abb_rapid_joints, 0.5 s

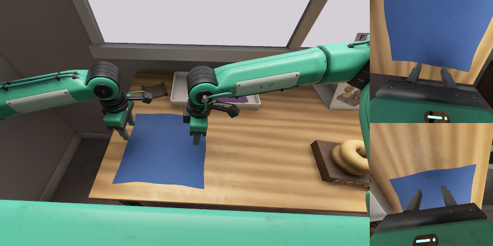R joints 97 23 -101 120 -88 80 7, 428 -23 81, -1 0 -100, -100 3 1, 52. L joints 79 54 -81 129 85 -94 -17, 436 212 81, -1 -1 -100, -100 3 1, 52. Torso joints 554. Base. Camera 130 5 537, 60 2 -80, 4 -100 0
T_ROB_R: MoveAbsJ [96.7,23.2,-100.6,119.8,-88.3,79.7,7.4], vmax, fine, tool0;
T_ROB_R: g_MoveTo 51.9;
T_ROB_L: MoveAbsJ [78.5,54.1,-80.9,129.5,84.9,-93.8,-17.2], vmax, fine, tool0;
T_ROB_L: g_MoveTo 51.9;
Set_torso [554.1];
Set_base [0.0,0.0,0.0];

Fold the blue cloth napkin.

T_ROB_R: MoveAbsJ [96.4,23.2,-101.4,119.9,-89.1,78.9,7.5], vmax, fine, tool0;
T_ROB_L: MoveAbsJ [77.9,54.1,-81.4,129.4,83.9,-93.2,-17.3], vmax, fine, tool0;
Set_torso [552.8];
Set_base [0.0,0.1,0.0];
